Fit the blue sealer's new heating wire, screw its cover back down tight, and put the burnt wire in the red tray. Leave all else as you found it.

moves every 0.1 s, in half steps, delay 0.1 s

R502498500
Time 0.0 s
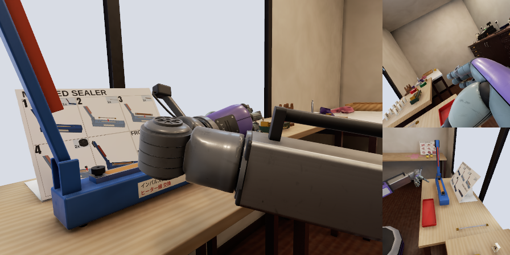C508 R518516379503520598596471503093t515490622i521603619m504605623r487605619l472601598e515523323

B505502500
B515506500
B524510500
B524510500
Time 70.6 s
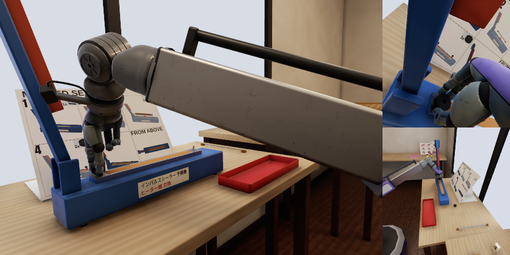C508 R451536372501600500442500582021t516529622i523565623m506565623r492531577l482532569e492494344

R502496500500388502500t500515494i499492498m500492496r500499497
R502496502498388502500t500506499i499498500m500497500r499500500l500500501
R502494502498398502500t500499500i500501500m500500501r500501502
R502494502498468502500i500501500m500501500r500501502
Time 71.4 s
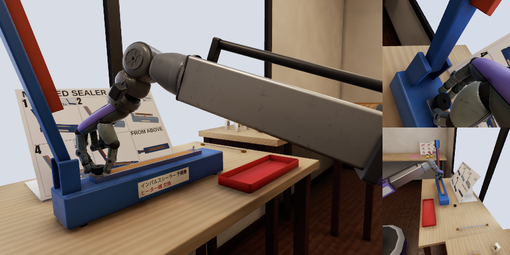C508 R451536372500600500405500530024t516527622i524567623m506566623r492531576l482531567e500494358

R502496500502614500500t499501500m500498500r499500502l500501504
R502496500502614500500i500497500m500496500
R500496500502604500500
R500496500502534498500i500497500l500501502
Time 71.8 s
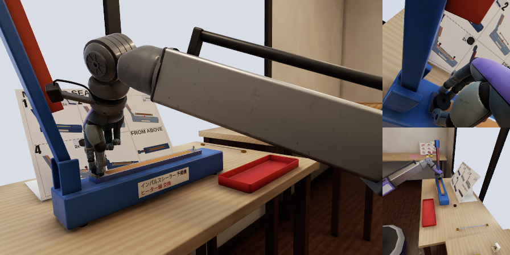C508 R451536372500600499456501590024t515527622i524567623m506565623r491531578l482532569e490494343

R500498500502450498500t501505499i499500500m500497499
R504498501500402500500t502514496i499497499m500494497r501499497l501500498
R504498501500390500500t502521493i499493498m500490496r501499496l501499496
R502496500500388500500t501522492i499490498m500490496l502499496
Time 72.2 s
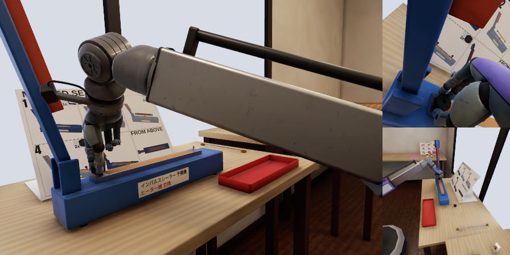C508 R451536372500600500443500582021t516528622i523565623m506564623r491531578l482532570e492494344

R502496500500388502500t500516494i499492498m500492497r500499497
R502496500498388502500t500506498i499497499m500497499r500500501l500500501
R502496500498398502500t500499500i500501500m500501500r500501502
R502496500498468502500i500501500
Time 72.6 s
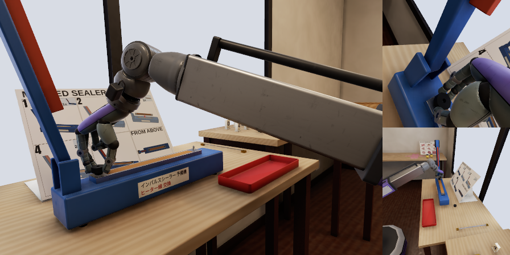C508 R451536372501600501401501516020t516530622i523565623m506564623r492530575l483531566e500494361

R502496500498552502500t500499500i500501500m500501500l500501502
R502498498500600500500t500499500i500501500m500501500
R502498498500612500500
R502496500502616500500
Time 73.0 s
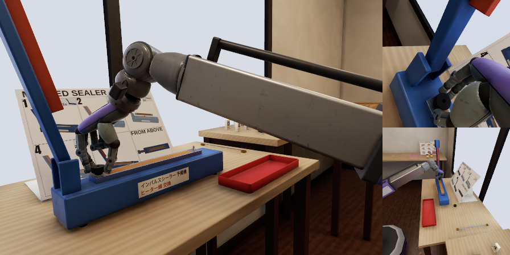C508 R451536372500600500405501530024t515527622i523567623m506566623r492532577l483532568e500494358

R502496500502616500500t499502500r499500501l500501502
R502496500502608500500t499505500i500497500
R500496500502598500500t500501500
R500496500502564498500i500497500
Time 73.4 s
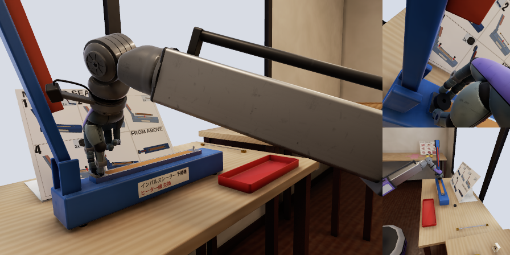C508 R451536372500600499455501589024t515528622i523567623m506566623r491532578l482532569e490494343

R502496500502528498500t501505499i500500499m500496499l500500501
Rt502514496i499497499m500492497r500499496l501499498
Rt502521492i499493498m499489496l501499496
R502496500500496500500t502518494m499491497l502499496
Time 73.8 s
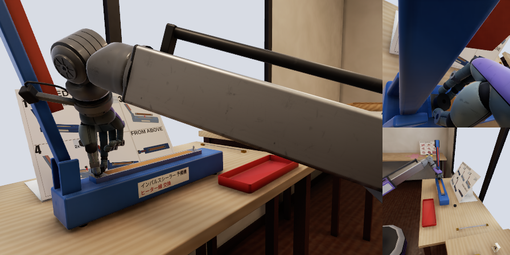C508 R451535372500600500482500598022t515529622i524566622m506565623r491532578l482532570e483493339

R502496502500466500500t501514495i499494499m500493497r500499496l502499496
R504496503500432500500r500499496l501500496
R504498503500408500500t501516495i499494499m500493497r500499496l501499496
R502498500500398502500t501518494i499493499m500492497r500499496l501499496
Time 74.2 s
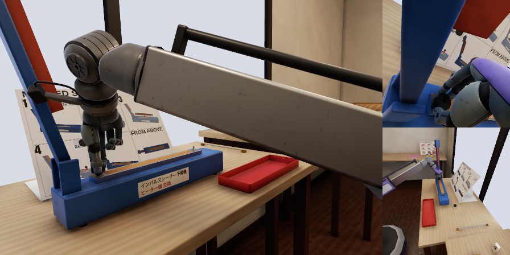C508 R451536372501600500459500591020t516530622i524565623m506564622r491530574l484531564e488494342

R502496500500394502500t500520493i499491498m500491497r500499496l501500496
R502496500500392502500t500517494i499493498m500492497l500500498
R502498502498392502500t500506498i499497499m500497499r500501500l500500501
R502498502498400502500t500499500i500501500m499500500r500501502
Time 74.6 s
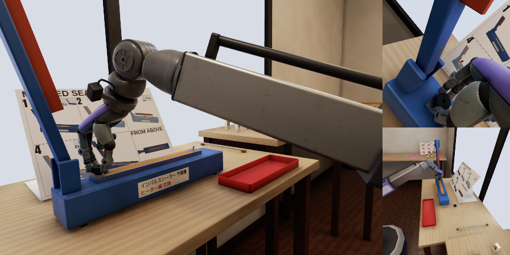C508 R451535372501600501408500540019t515530622i524565623m506564623r491529570l484530559e499494355

R502496502500470502500m500501500
R502498500500550502500t500499500i500501500l500500502
R502498498500596500500i500501500m500502500
R502498498500606500500
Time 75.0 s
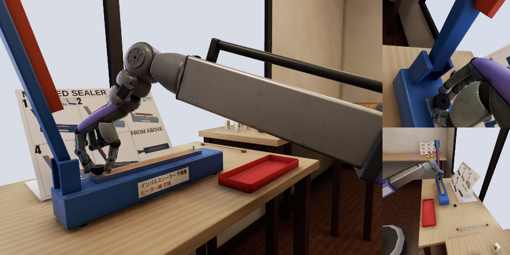C508 R451536372500600500402500518023t515528622i524567623m506565623r491530572l484530561e500494361

R502496498500608500500
R502496500502608500500t500501499m501499500r500501506l499502509
R502496500502608500500t499501500i500497500m501497500
R500498500502600500500
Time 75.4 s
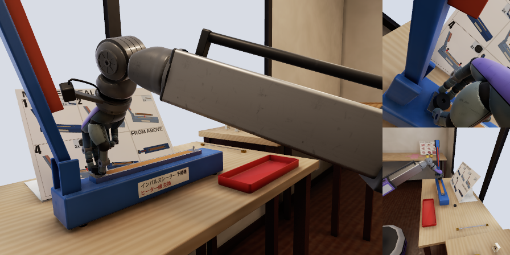C508 R451535372500600499441501581025t516528622i524568623m506566623r491530573l483530563e493494345

R500498500502532498500t500501500i500496500
R500498500500452498500t501505499i499500500
R504498501500404500500t502514496i499497499m499495498r500499496l500500498
R504498501500392500500t502521493i499493498m499491497l501499496
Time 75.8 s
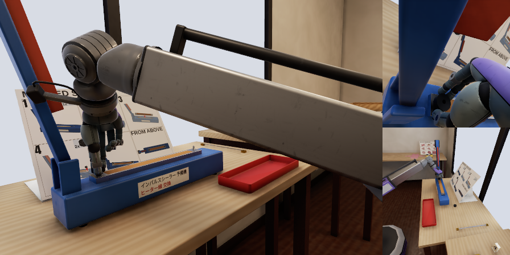C508 R451535372500600500461500592023t515527622i524565623m507564623r491531579l482532570e488494342

R502496500500392500500t501521492i499490497m499491496r500499496
R502496500500392502500t500515495i499492498m500493497r500499497
R502496500498392502500t500505498i499497499m500498499r500500501l500500501
R502496500498402502500t500499500i500501500m500501500
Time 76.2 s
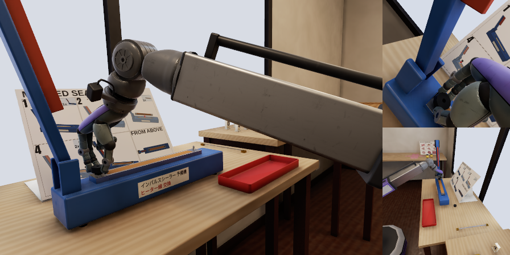C508 R451536372501600501408501540019t516530622i524565622m506563622r492530575l483531566e499494355

R502496500498468502500m500501500r500501502
R502496500498548502500t500499500i500501500m500501500l500501502
R502498498500596500500t500499500i500501500m500502500
R502498498500606500500m500501500
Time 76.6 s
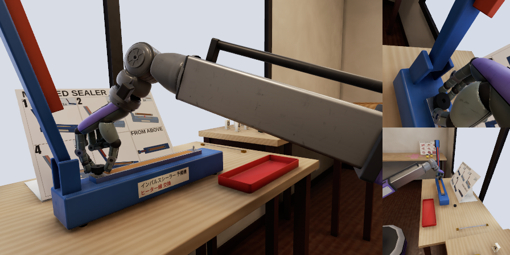C508 R451535372500600500402500518023t515528622i524567623m506565623r492531577l482531567e500494361

R502496500502608500500
R502496500502608500500t500501500i500501500m501500500r500500501l500501503
R500496500502610500500t499505500i500497500
R500496500502600500500t499502500
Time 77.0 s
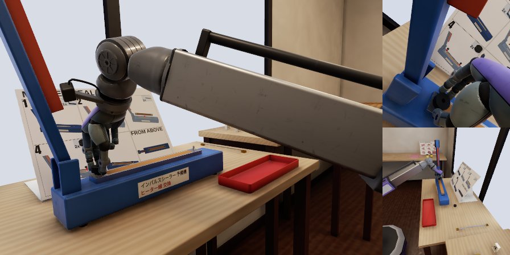C508 R451535372500600499441501581025t516527622i524568623m506566623r492531577l482532569e493494345

R500498500502530498500t500501500
R502498500502450498500
R504498501500406500500t501509498i500499500m499496499r500500498l500500499
R504496501500394500500t501517495i499495499m499492498r500499496l501499497
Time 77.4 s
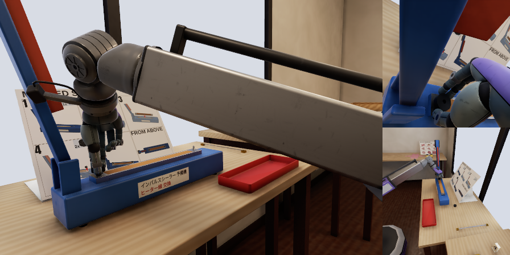C508 R451535372500600500461500592024t515527622i524565623m507567623r492531579l482532570e488494341

R502496500500392500500t502523492i499491498m499490496l501499496
R502496502500392502500t501517494i499492498m500493497
R502496502498392502500t500505498i500497499m500498499r500500501l500500501
R502496502498402502500t500498500i500501500m500501500r500501502
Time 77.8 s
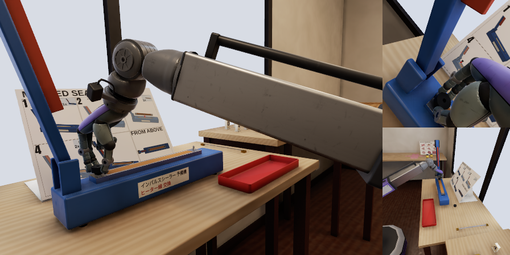C508 R451535372501600501408501540020t516530622i524566623m506564622r492530575l483531567e499494355

R502496502498468502500i500501500m500501500
R502496500500550502500t499498500i500501500m500502500l500501502
R503498496500594500500i500501500m500502500
R502498498500606500500
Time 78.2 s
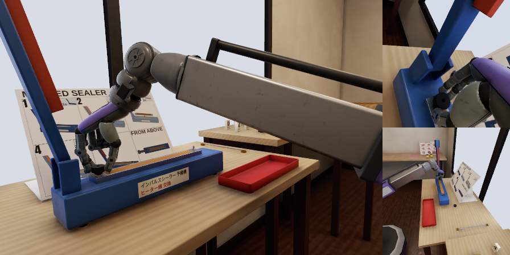C508 R451535373500600500402500518024t515528622i524567623m506565622r492531577l482532569e500494361

R502496500502610500500
R502496500502608500500t500502500l500500501
R500496500502602500500t500505500i500496500m500497500
R500496500502592500500m500497501
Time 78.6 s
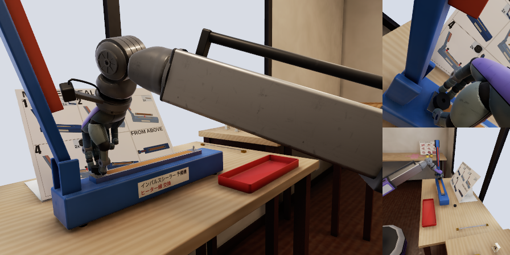C508 R451535372500600499441501581025t515527622i524568623m506567622r492532578l482532569e493494345

R500498500502560498500t500501500i500496500m500497501
R502498500502526498500t501507497i499499499m500499499
Rt502515495i499496499m500495497r500499496l501500497
R502498500t503523491i498492497m500491495l502499496
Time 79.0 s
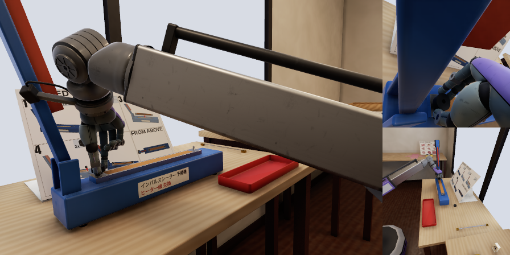C508 R451535372500600501481499598022t514528622i524565623m506565623r492532578l482532570e483493339

R502496502500496500500t503521492i499491498r500499496
R502496502498464500500t503520493i499491498r500499496l502500496
R502496502498428500500r500499496l501499496
R502498500500402500500r500499496
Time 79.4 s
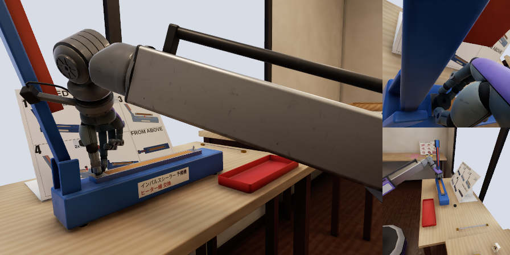C508 R451535372500600500472500596020t514530622i524564622m506564622r492530574l483531565e485494340

R502498500500390502500r500499496l501499496
R502496500500386502500r500499496
R502496500500386502500t502516494i498493498m500493497
R502498500498386502500t500506498i499497499m500497499r500500501l500500501
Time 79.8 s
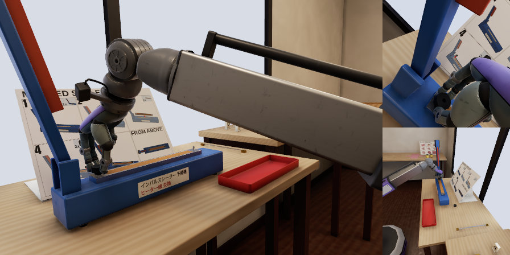C508 R451535372501600500415501552019t515531622i524565623m506565622r492529569l484530560e498494352

R502496500498394502500t500499500i501500500m500501500r500501502l500500502
R502496500498466502500i501500500
R502498500500552502500t500499500i500501500m500501500
R502498498500602502500m500501500
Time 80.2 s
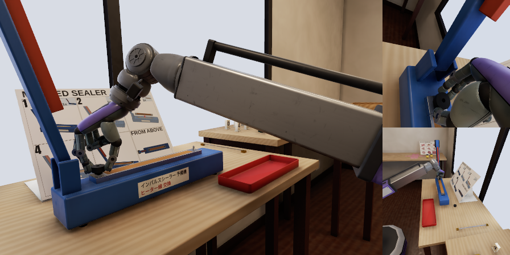C508 R451535373501600500400501495023t516528622i525566623m506566622r492530571l483530561e499493367

R502496498500612500500
R502496498502614500500m500499500
R500496500502614500500i500501500m500501501r499502507l499503509
R500496500502614500500i500499500m500497501
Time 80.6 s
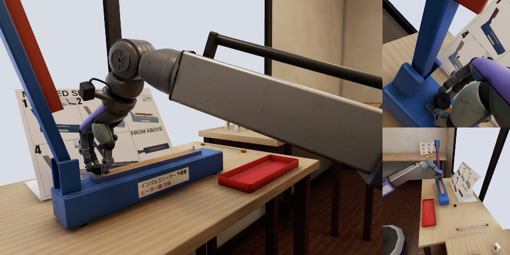C508 R451535372501600499424501565024t515528622i524567623m506567622r492530571l483530562e496494349

R500496500502606500500t501507499i499499500m500499500r499501505l499502507
R500498498502534498500t502515495i499495499m500495498r500499497l500500499
R502498500502448498500t503523492i498491498m500493496l501499496
R504498503500398500500t503521492i499492498m500492496
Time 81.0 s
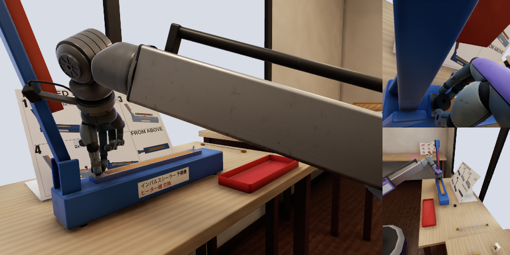C508 R451535372500600500474500597022t514529622i523566622m506565622r491531577l482532569e485493340

R502496502500386500500i499492498m500492497r500499496l502500496
R500496502500386500500i499491498r500499496l502500496
R500496502500386502500t501516495i499493499m500494498l501500497
R502496500498384502500t500506498i500497499m500498499r500500501l500500501
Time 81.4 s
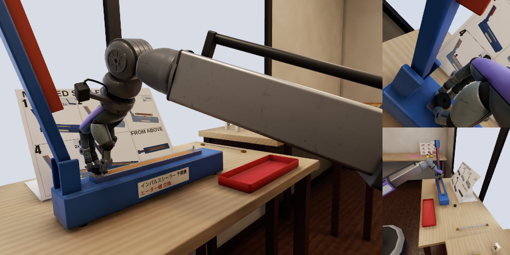C508 R451535372501600500415501553020t515530621i523565622m506564622r492530572l483531563e498494352

R502496500498394502500t500500499i500501500m500501500
R500496500498468502500t500499500l499500502
R500496500500554502500i500501500m500501500l500500502
R502496498500602502500t500501500i500501500
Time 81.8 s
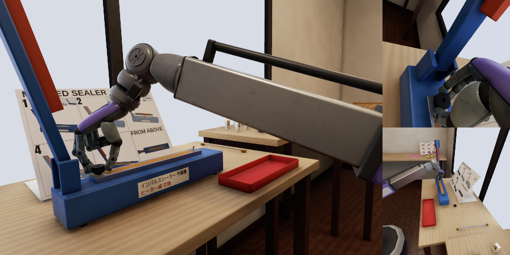C508 R451535373501600500400501495023t515528621i524567622m506565622r492530573l483531564e499493367

R502498498500612502500t501503500i500499500m500499500l500500501
R502496500502614500500
R502496500502614500500t501500500i500502500m500501501r499501504l499501506
R502496500502616500500i500499500m500498501
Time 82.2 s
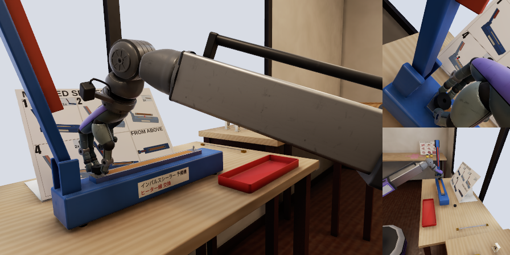C508 R451536372501600499424501565023t514528622i524567623m506565622r492530574l483531565e496494349

R500496500502608500500t501500500i500498501
R500496500502534498500i500498500m500501500r500501501
R502496500502448498500i500496500
R504496501500400500500t501508498i500498499m500496499r500500499l501501500
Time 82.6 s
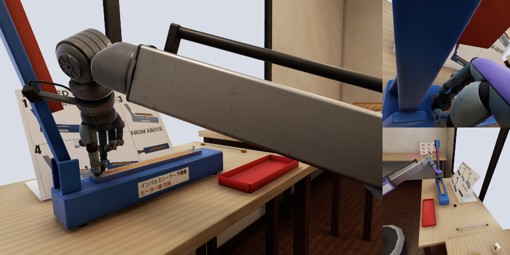C508 R450535372500600499474501596024t515527622i524566623m506565623r491531578l482532570e485493340

R504498501500388502500t501515495i499494498m500491497r500499496l501500497
R502498500500386502500t502521492i499491497m500488496l502499496
R502496500500386502500t500517494i499492498m500491497l501499498
R502496500500384502500t500505499i500497500m500497499r500500501l500500501
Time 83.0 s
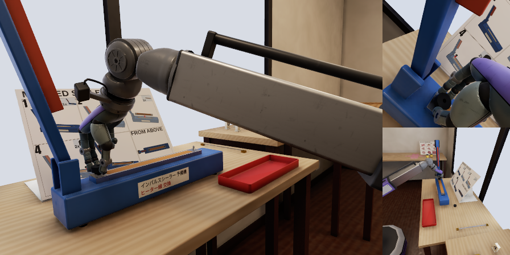C508 R451535372501600500415501553020t516530621i524565622m506564623r491531576l482532568e498494352

R502496502498394502500t500499500i500501500m500501500r500501503
R502496502498468502500t500498500i500501500m500501500l500501502
R502496500498552502500t499498500i500502500m500502500l500501502
R504498499500600500500
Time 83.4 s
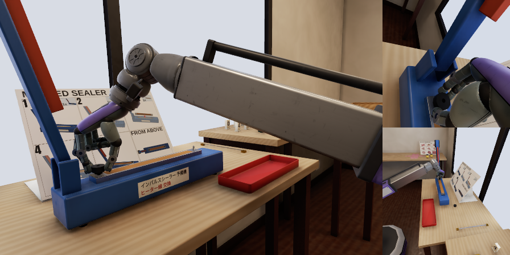C508 R450535373501600500400501495023t517528622i524566623m506565623r491531578l482532568e499493367

R502498500500612500500
R502496500502616500500
R502496500502614500500t499501500i500499500m500499500r500500499l500500501
R500496500502610500500t499505500i500496500m500496500
